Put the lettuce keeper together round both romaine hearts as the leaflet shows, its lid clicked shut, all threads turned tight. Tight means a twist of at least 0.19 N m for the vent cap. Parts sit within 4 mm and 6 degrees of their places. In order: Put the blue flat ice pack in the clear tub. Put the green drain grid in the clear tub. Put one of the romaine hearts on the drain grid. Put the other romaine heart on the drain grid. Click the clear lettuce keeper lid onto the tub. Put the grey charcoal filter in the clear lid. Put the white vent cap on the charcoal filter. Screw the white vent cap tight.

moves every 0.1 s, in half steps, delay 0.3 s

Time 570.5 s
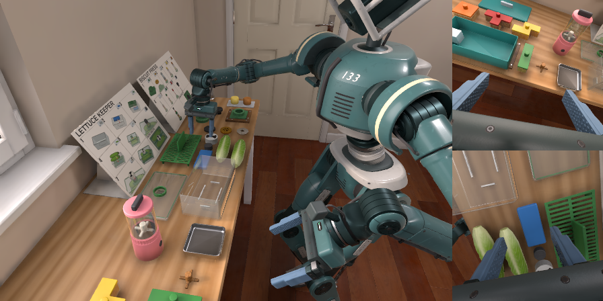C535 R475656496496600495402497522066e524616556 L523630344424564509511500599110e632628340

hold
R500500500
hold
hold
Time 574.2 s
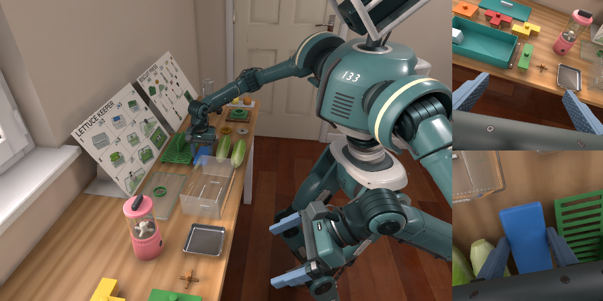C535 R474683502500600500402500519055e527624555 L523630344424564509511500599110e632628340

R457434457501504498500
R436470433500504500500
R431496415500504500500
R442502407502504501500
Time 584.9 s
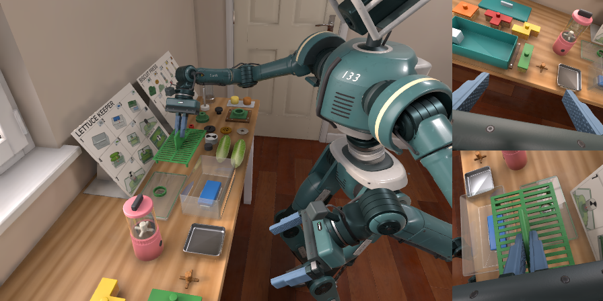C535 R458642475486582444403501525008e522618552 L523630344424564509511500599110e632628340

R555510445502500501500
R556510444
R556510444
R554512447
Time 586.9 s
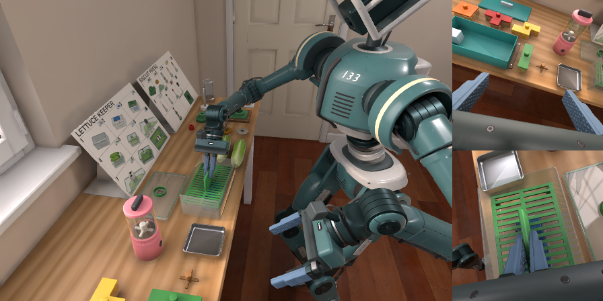C535 R483669450485582445403500526008e528633546 L523630344424564509511500599110e632628340

R500514500
hold
hold
hold
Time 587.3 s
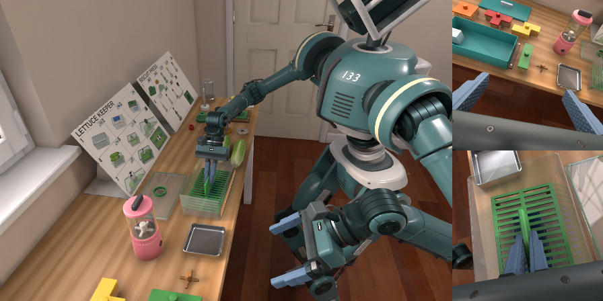C535 R483675450485582445403500526008e529634545 L523630344424564509511500599110e632628340

R500500500500500500523
hold
hold
hold
hold
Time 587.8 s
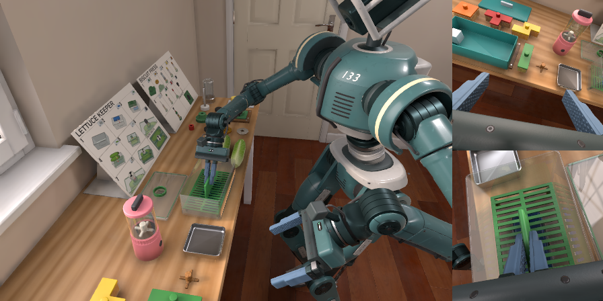C535 R483676450485582445403500526010e529635545 L523630344424564509511500599110e632628340

hold
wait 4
R500478500500500500529
R500454500
R501424503503500499500
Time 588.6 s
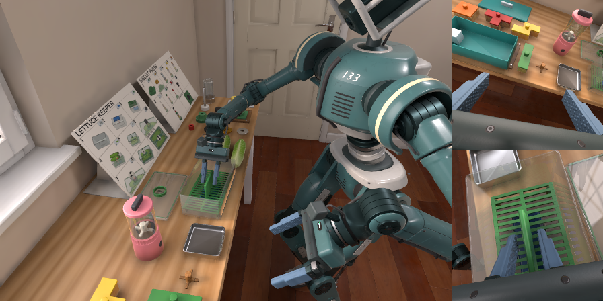C535 R483676450485582445403500526031e529635545 L523630344424564509511500599110e632628340

R505414512505500498500
R522428541515498497500
R539458572525496495500
R554486591532494494500
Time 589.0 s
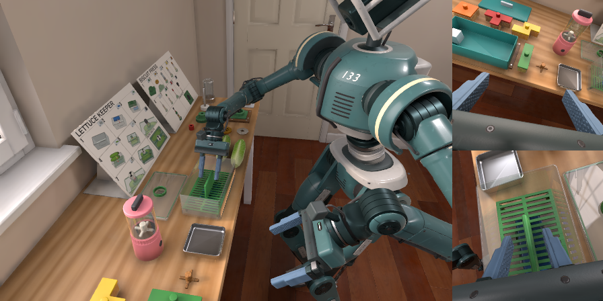C535 R483667450485582445403500526049e527632546 L523630344424564509511500599110e632628340

R557504599533494492500
R559512603533494492500
R559514603533494492500
R558520602537494490500
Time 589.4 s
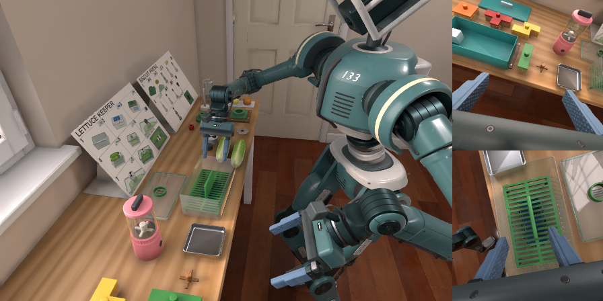C535 R490656463488590458403498524060e526624553 L523630344424564509511500599110e632628340

R556534597537494490500
R544556579534494491500
R533572558527496491500
R517566532516498495500
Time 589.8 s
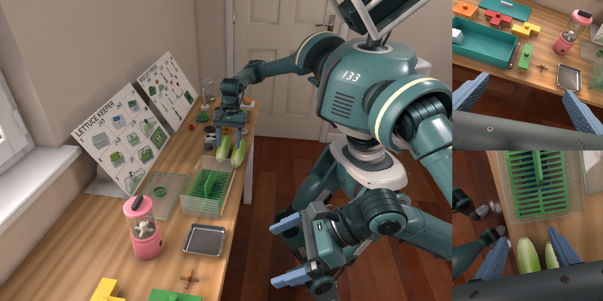C535 R502659484494598480402498520060e532618564 L523630344424564509511500599110e632628340

R507550513508498497500
R503526504
R500510500
hold
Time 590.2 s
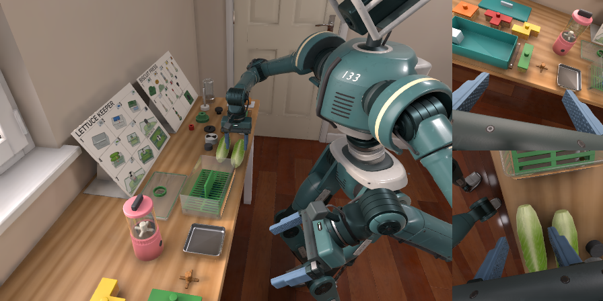C535 R509672496500600499401500517060e536618567 L523630344424564509511500599110e632628340

hold
R500512500500502500500
R500524500
R500530500
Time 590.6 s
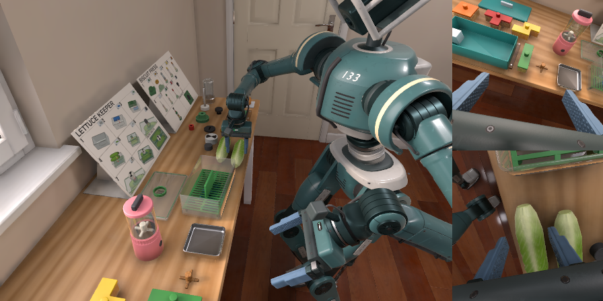C535 R509675497500600500401500516060e536619567 L523630344424564509511500599110e632628340

R498528499
R498528499
R500530500
R500528500
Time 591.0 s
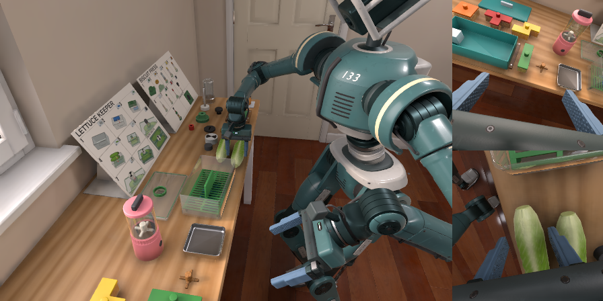C535 R509679497500600500401500517060e537621567 L523630344424564509511500599110e632628340

R499524502
R500514500
hold
hold
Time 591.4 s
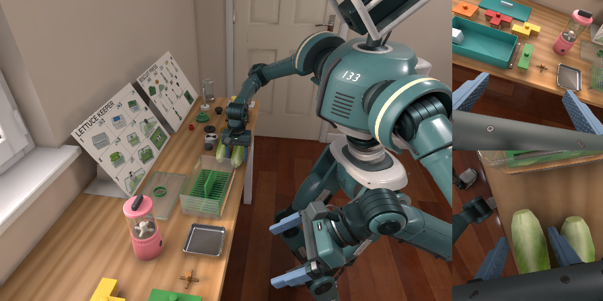C535 R509685497500600501401500517060e537623566 L523630344424564509511500599110e632628340

R500500500500502500496
hold
R500500500500500500496
hold
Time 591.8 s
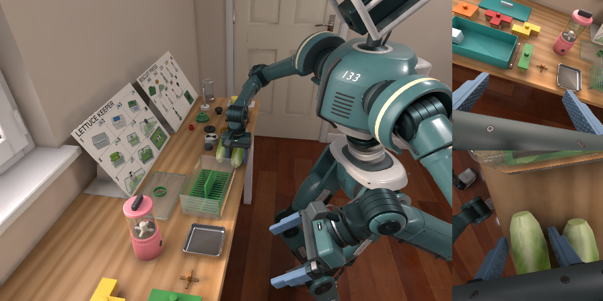C535 R509687497500600500401500517060e538623566 L523630344424564509511500599110e632628340

R500500500500500500496
hold
R500500500500500500496
hold
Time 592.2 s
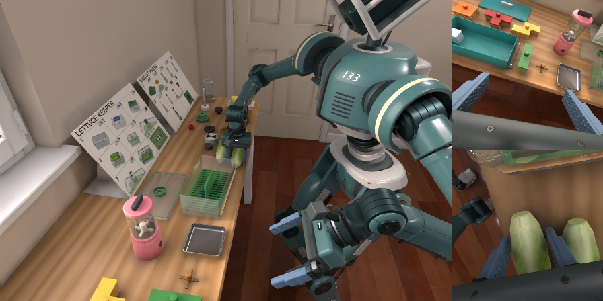C535 R509687497500600500402500517048e538623566 L523630344424564509511500599110e632628340

R500500500500500500496
hold
R500500500500500500496
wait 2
R500486500500500500506
R500470500
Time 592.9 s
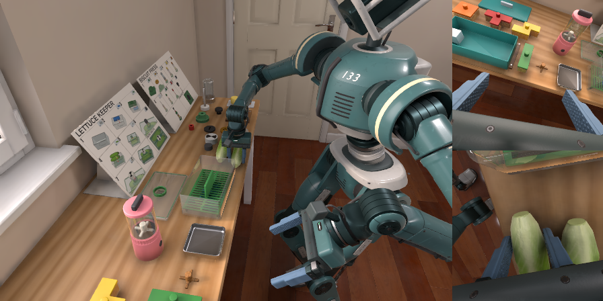C535 R509687497500600500402500517045e538623566 L523630344424564509511500599110e632628340

R500458500
R500456500
R499460502500500500500
R500470500
R500482500
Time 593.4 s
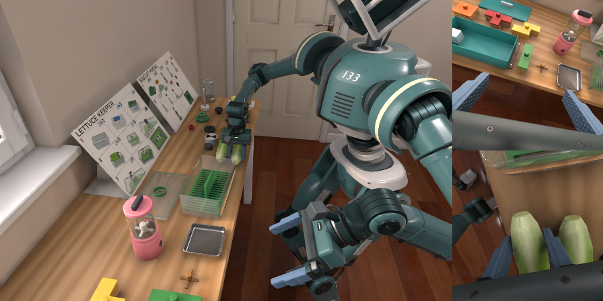C535 R509682497500600500402500517045e537622566 L523630344424564509511500599110e632628340

hold
hold
hold
R501478498
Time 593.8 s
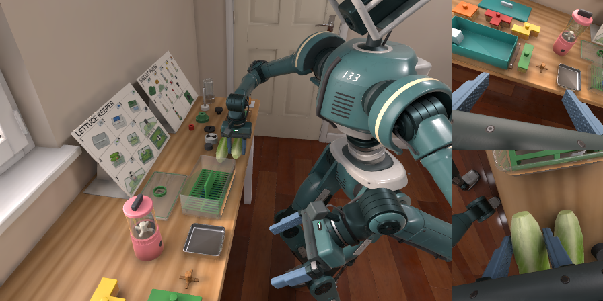C535 R509676497500600500402500517045e536620567 L523630344424564509511500599110e632628340

R498454495
R493426483501502498500
R487414469500502496500
R480420442499504493500e441492445
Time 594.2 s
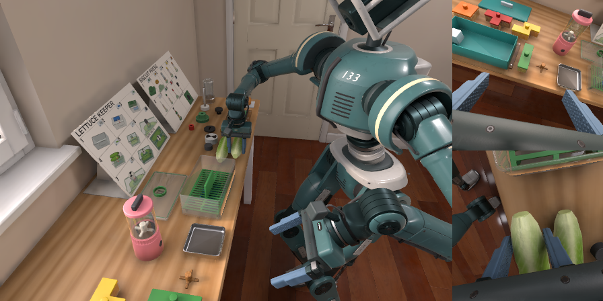C535 R509674497500600500402500517045e536619567 L523630344424564509511500599110e632628340

R473442421498504490500e427478428
R466468404500504491500e425478414
R462490399499506493500e435482408
R461506397498506495500e448490405
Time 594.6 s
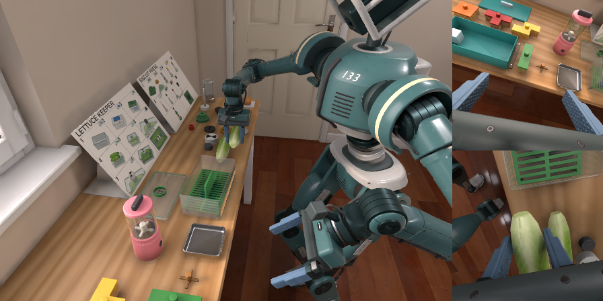C535 R507658490503600499402503519045e528617561 L523630344424564509511500599110e632628340

R461510397498504495500e458494404
R462512395497504496500
R462512395497504496500
R464514400
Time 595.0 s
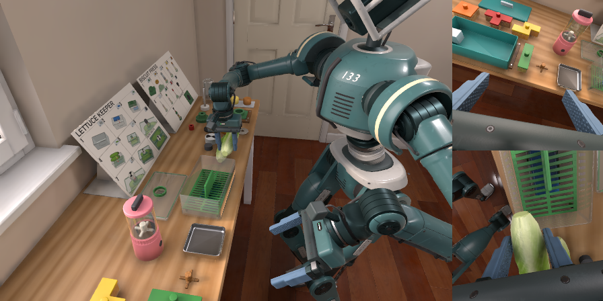C535 R500655470509600499403509523045e514613542 L523630344424564509511500599110e632628340

R465512407499502497500
R472510427
R481506450
R490504477
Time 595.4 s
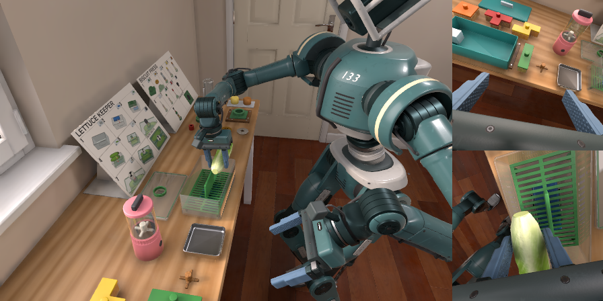C535 R492657448512599498404513525045e509613520 L523630344424564509511500599110e632628340

R495502493
hold
R500500500
R500502500
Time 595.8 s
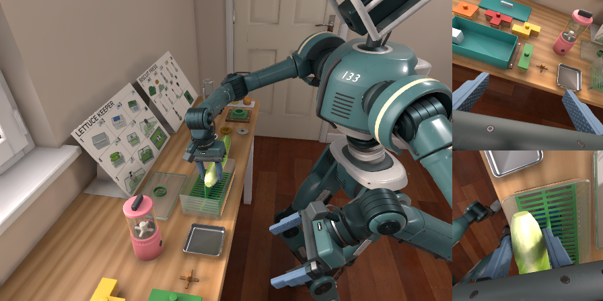C535 R488659437513599497404513526045e508612508 L523630344424564509511500599110e632628340

R497512496
R496524495499500502500
R497530496
R500532500
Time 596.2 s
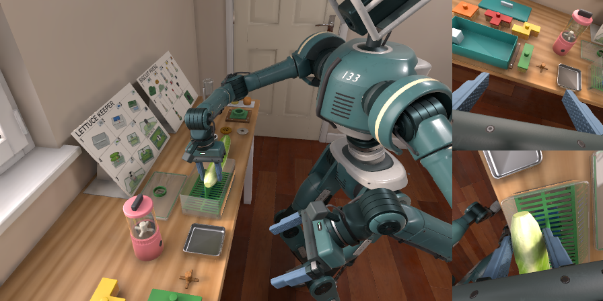C535 R487659437513599497404513526045e508612508 L523630344424564509511500599110e632628340

R500532500
R500532500
R503530499
R505530498
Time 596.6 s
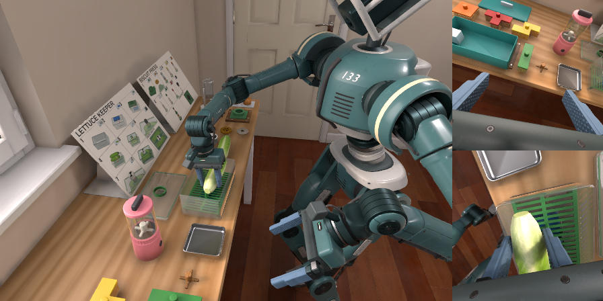C535 R487666436512599496404513526045e509614507 L523630344424564509511500599110e632628340

R503532499
R502532501
R501528503
R502522501
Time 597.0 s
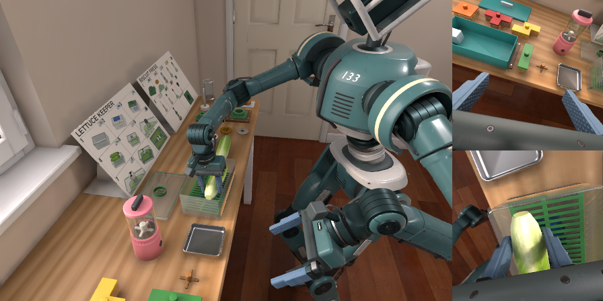C535 R487672436512599496404513526045e510617507 L523630344424564509511500599110e632628340

R501518503
R501516503
R501510503
R500504500
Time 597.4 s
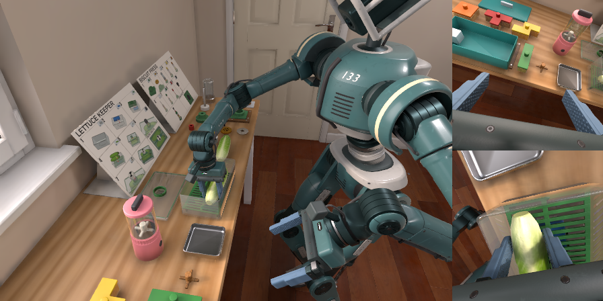C535 R488678436512599496404513525045e511620507 L523630344424564509511500599110e632628340

hold
hold
R500500500498500499510
R500500500498500499506
hold
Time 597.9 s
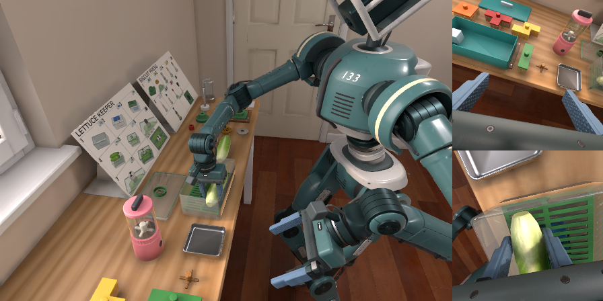C535 R488680436512599497404513526045e512620507 L523630344424564509511500599110e632628340

hold
hold
hold
R497500492
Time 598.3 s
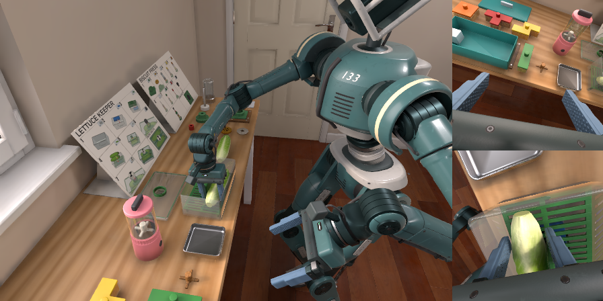C535 R488680436513599496404513526051e512620507 L523630344424564509511500599110e632628340

R493498478
R490496463
R488494453
R489496460
R495498479
R497500496500500500500
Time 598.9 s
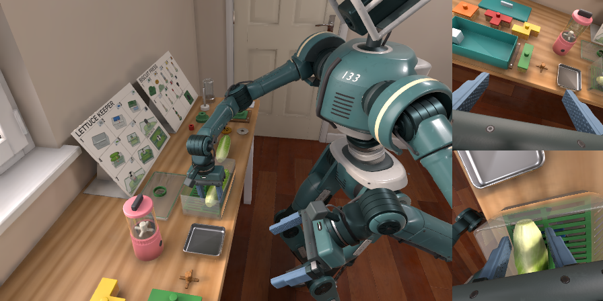C535 R487679432513599496404513526051e512619502 L523630344424564509511500599110e632628340

R500500500
hold
R501500498500500500496
R500500500
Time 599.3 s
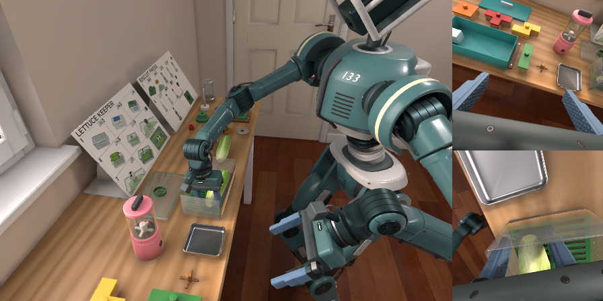C535 R485679427513599496404513526051e513618496 L523630344424564509511500599110e632628340

hold
R500500500500500500496
hold
R500500500500500500496
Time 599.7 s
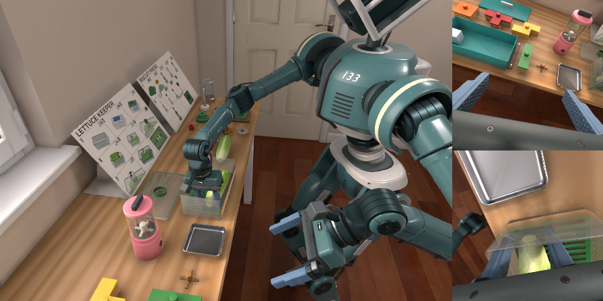C535 R485679427513599496404513525047e513618496 L523630344424564509511500599110e632628340

hold
hold
R503500499
R507500499
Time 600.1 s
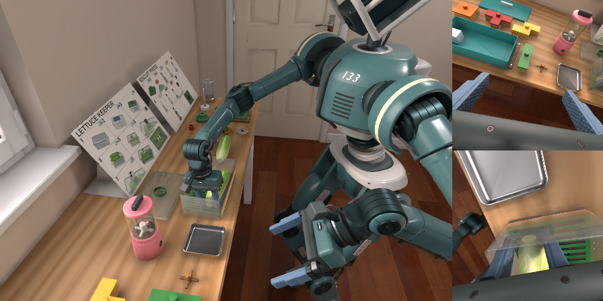C535 R485679427513599496404513525039e513618496 L523630344424564509511500599110e632628340

R510500498
R513498497502498501497
R511498497
R505500498500500500500
R499494497
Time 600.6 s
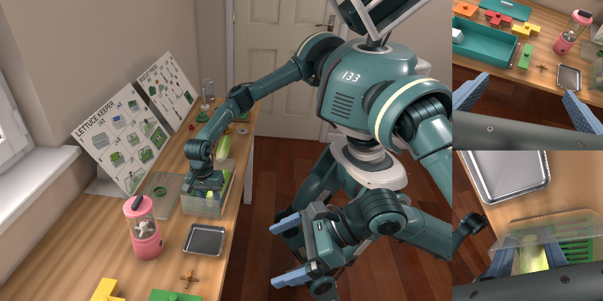C535 R486679427513599496404513526039e513618496 L523630344424564509511500599110e632628340

R496484498
R493468501
R495456506
R499444515
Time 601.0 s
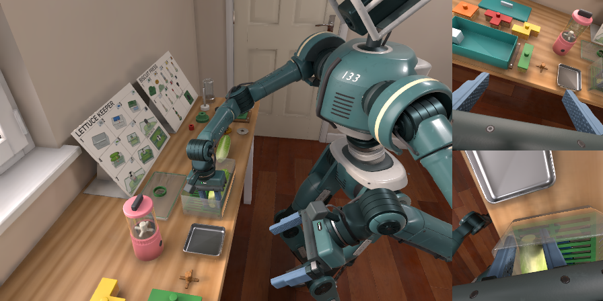C535 R488678426513599497404513525036e513618496 L523630344424564509511500599110e632628340

R504436527
R506440532
R506452528
R505470516
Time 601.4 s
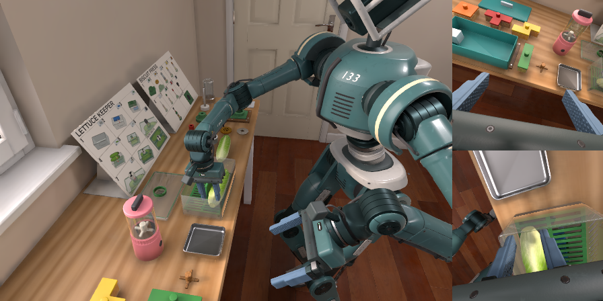C535 R487670428513599496404513525036e511615498 L523630344424564509511500599110e632628340

hold
hold
hold
R497514489
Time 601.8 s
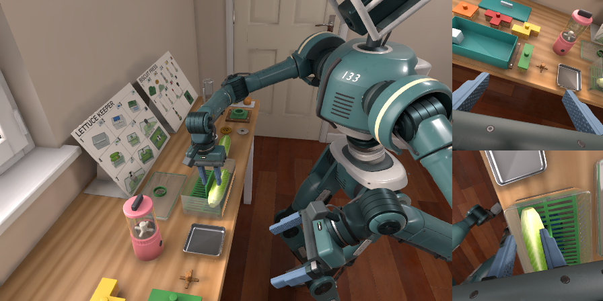C535 R488660433512599496404513525036e508611505 L523630344424564509511500599110e632628340

R493530478503498499500
R493550478
R496562487500498500500
R500556496
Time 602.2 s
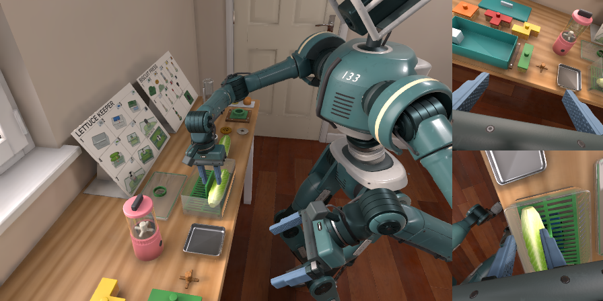C535 R488660432513599496404513525036e509611504 L523630344424564509511500599110e632628340

R503542499
R503530499
R503526499
R503524499
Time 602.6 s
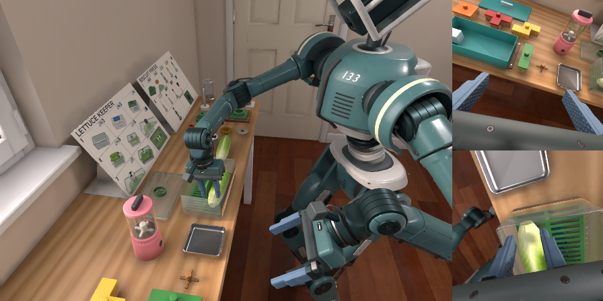C535 R487671429513599498404514524036e511615499 L523630344424564509511500599110e632628340

R503522499e508516497
R503518506
R503508511
R503506515
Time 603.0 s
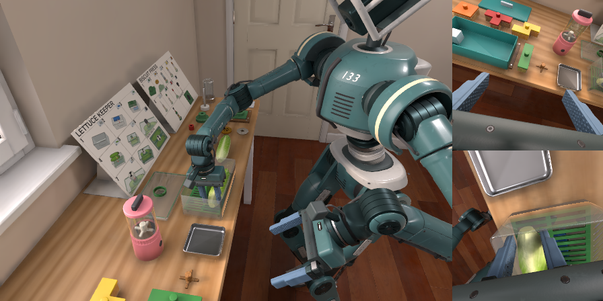C535 R487677429513599497404513524037e512617499 L523630344424564509511500599110e632628340

R503506515
hold
hold
R498506499
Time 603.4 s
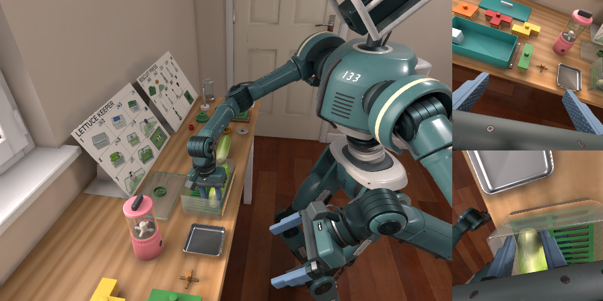C535 R488678430513599497404513524037e512619500 L523630344424564509511500599110e632628340

R497504496
R497496496
R496482498
R496460500
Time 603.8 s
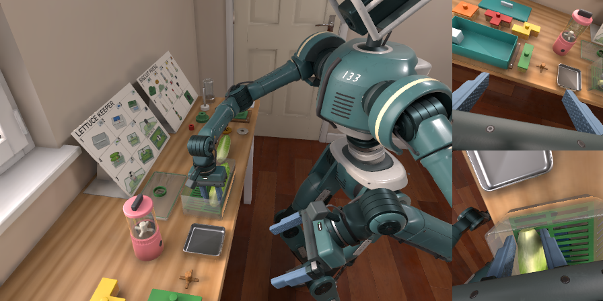C535 R488678431513599497404514524037e512619501 L523630344424564509511500599110e632628340

R495444504
R502432519
R508430533
R507444535
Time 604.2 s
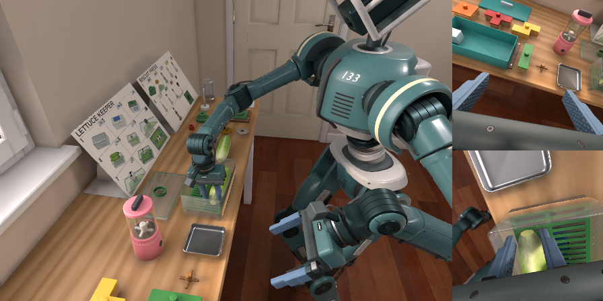C535 R487673431513599497404513524036e511616501 L523630344424564509511500599110e632628340

R505466525
R503486513
R503494504
hold
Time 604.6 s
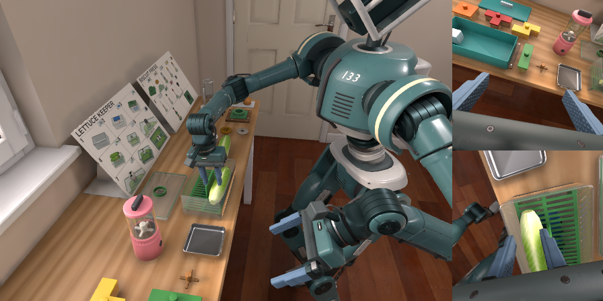C535 R488661436513599497404513524036e509613507 L523630344424564509511500599110e632628340

hold
R504502522
R512504547
R518506570
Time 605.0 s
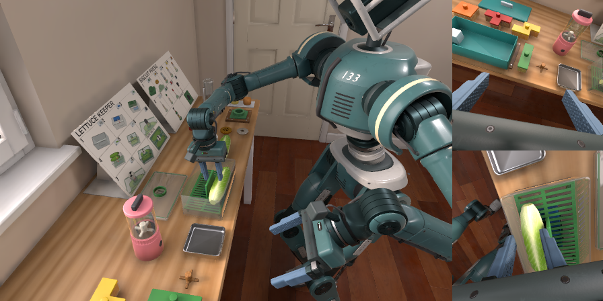C535 R489659437513599497404513524036e508612509 L523630344424564509511500599110e632628340

R520506578500498500500
R521506581
R521506581
R520506583
